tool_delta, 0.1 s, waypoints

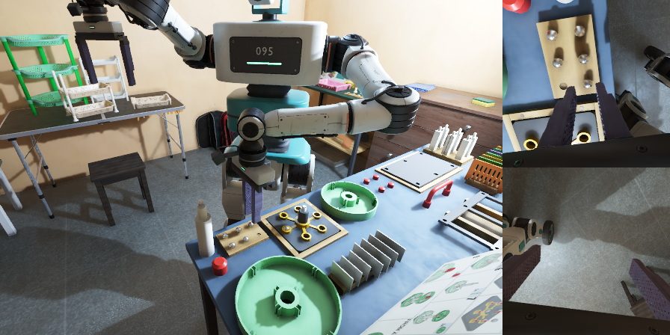R -447 176 856, 0 100 0, -98 0 21, 128. L 3 463 542, 1 100 1, -52 0 85, 28. Base. Camera 517, 0 50 86, 100 0 0

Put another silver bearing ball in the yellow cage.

R500500501 L502502501500502500500 B500500500
